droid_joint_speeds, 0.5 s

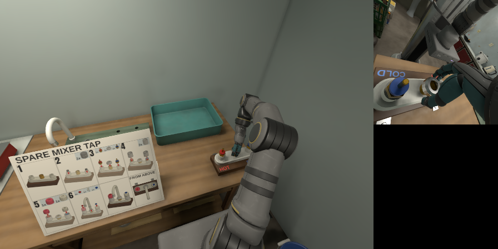R joints 48 43 20 74 -4 102 -165, 378 -218 87, 1 1 -100, -73 69 0, 53, tips 13 6 104, 20 72 105, 5 72 106. Torso joints 478. Base. Camera 19 133 656, 70 -22 -68, -30 -95 0

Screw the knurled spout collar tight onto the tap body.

[0.00, -0.01, 0.00, 0.01, 0.01, -0.01, 0.00, 0.57, 0.000, 0.022, 0.000, 0.000, -0.022, 0.000, 0.000, -0.022, 0.000, 0.000, 0.000, 0.000, 0.000]
